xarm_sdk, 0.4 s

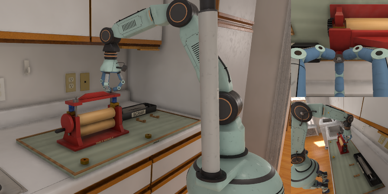R 491 97 205, -1 0 -100, 49 87 0, 16, tips 0 -18 132, 14 8 132, -13 8 132. Base. Camera -379 868 426, 63 -75 -21, -76 -65 4
arm.set_servo_cartesian([491.4, 96.8, 204.8, -179.8, -0.4, 150.5])
arm.set_gripper_position(98)
arm.move_thumb(0.0, -17.6, 131.6)
arm.move_index(13.5, 7.7, 131.9)
arm.move_middle(-13.4, 7.5, 131.7)
base.move(0.0, 0.0, 0.0)

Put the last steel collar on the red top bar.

arm.set_servo_cartesian([490.9, 96.7, 195.1, -179.8, -0.4, 150.5])
arm.set_gripper_position(10)
arm.move_thumb(0.0, -14.0, 129.1)
arm.move_index(6.6, 3.9, 127.2)
arm.move_middle(-6.9, 4.5, 127.8)
